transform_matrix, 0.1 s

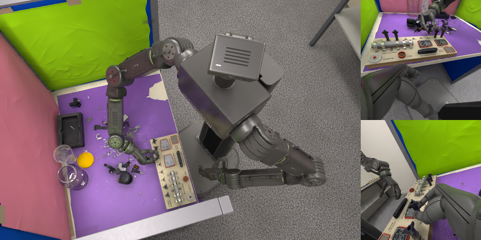R 301 -50 61, -83 36 -43, 42 91 -5, 2, tips 14 28 104, 14 48 105, 6 37 57, -8 35 51, -18 34 46. L 120 127 41, -48 -49 -73, -88 30 38, 81, tips 13 10 103, 18 -89 104, 3 -90 105, -11 -90 102, -24 -88 86. Base. Camera 457 249 1385, -25 -26 -93, -79 61 4
right matrix: -0.369 0.420 -0.829 0.301 0.217 0.906 0.363 -0.050 0.904 -0.047 -0.425 0.061; gripper: 0.002; thumb: 0.014 0.028 0.104; index: 0.014 0.048 0.105; middle: 0.006 0.037 0.057; ring: -0.008 0.035 0.051; little: -0.018 0.034 0.046
left matrix: -0.034 -0.875 -0.482 0.120 -0.818 0.302 -0.490 0.127 0.574 0.378 -0.726 0.041; gripper: 0.081; thumb: 0.013 0.010 0.103; index: 0.018 -0.089 0.104; middle: 0.003 -0.090 0.105; ring: -0.011 -0.090 0.102; little: -0.024 -0.088 0.086
base: 0.000 0.000 0.000

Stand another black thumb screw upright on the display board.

right matrix: -0.367 0.420 -0.830 0.301 0.220 0.906 0.361 -0.050 0.904 -0.050 -0.425 0.058; gripper: 0.000; thumb: 0.014 0.033 0.103; index: 0.014 0.043 0.104; ring: -0.009 0.035 0.051; little: -0.017 0.034 0.046
left matrix: -0.034 -0.876 -0.482 0.121 -0.818 0.302 -0.490 0.127 0.574 0.377 -0.727 0.041
